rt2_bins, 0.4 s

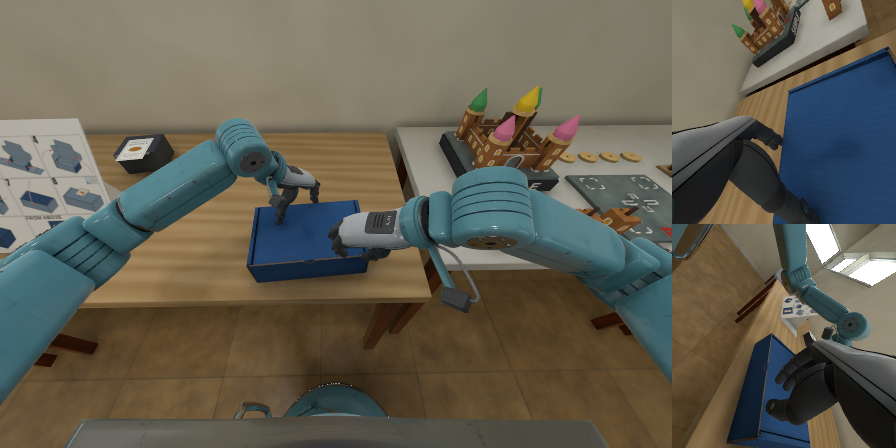R 378 -34 950, 24 8 -97, 25 96 14, 24, tips 15 27 124, 21 66 125, 4 66 125. L 542 91 885, -2 15 -99, -72 69 12, 96, tips 16 12 123, 21 -99 126, 4 -103 125. Base. Head 0 52. Camera 165 0 1301, 62 0 -78, 0 -100 0

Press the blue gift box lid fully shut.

0 151 122 132 144 150 116 170 128 125 128 128 131 128 128 131 128 129 128 145 129 130 133 0 128 130 127 128 126 128 128 125 129 128 128 128 128 128
